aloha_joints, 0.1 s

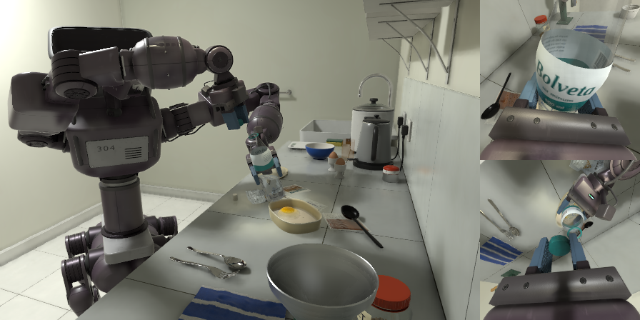R joints 154 15 -84 64 -59 75 -126, 614 298 315, 0 31 -95, -45 85 28, 32. L joints -48 95 60 133 -18 -23 -89, 621 387 155, 92 -27 -29, -36 -87 -33, 60. Torso joints 88. Camera 1452 -59 449, -89 38 -26, 40 92 -2
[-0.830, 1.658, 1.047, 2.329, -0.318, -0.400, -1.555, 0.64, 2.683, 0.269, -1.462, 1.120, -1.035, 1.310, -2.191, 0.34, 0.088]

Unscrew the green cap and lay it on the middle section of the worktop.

[-0.862, 1.611, 1.082, 2.284, -0.223, -0.337, -1.721, 0.60, 2.675, 0.320, -1.531, 1.245, -1.017, 1.218, -1.817, 0.27, 0.089]
